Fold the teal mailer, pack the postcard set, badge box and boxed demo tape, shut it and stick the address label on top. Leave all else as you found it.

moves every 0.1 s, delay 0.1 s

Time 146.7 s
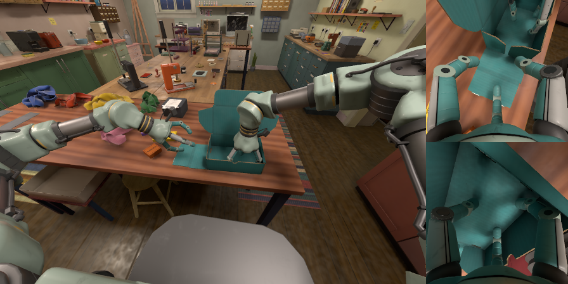C543 R530612346500600499493499400072t500456647i538522647m462522647e581521309 L472595357573565522556462426071t500544647i538479646m462478647e377558301

L477523504500495500500
L491518502
Rt500499500 L498508502500499500500
hold
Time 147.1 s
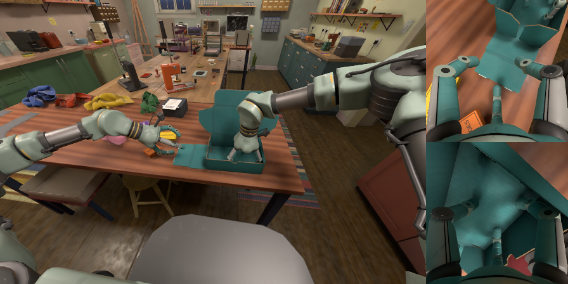C543 R530612346500600499493499400072t500456647i538522647m462522647e581521309 L463601359572565526560462430071t500544647i538479646m462478647e371560294

hold
Ri492500500
Rm488502501 L501501500t500504500i504497501m497498500
L501506500
L501509500t500504500i503498500
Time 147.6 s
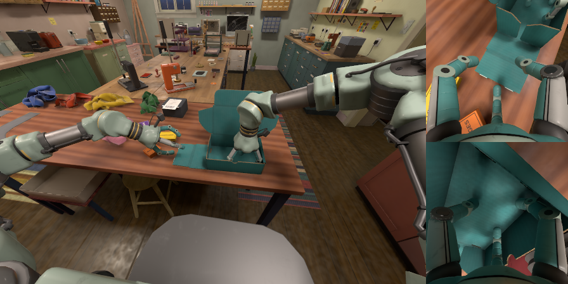C543 R530612346500600499493499400072t500456646i538522646m462522646e581521309 L463602359572564527561462430077t500546647i540477647m460477647e371561293

L504508500
Rm488502502 L508503500
L510500499
L510499499
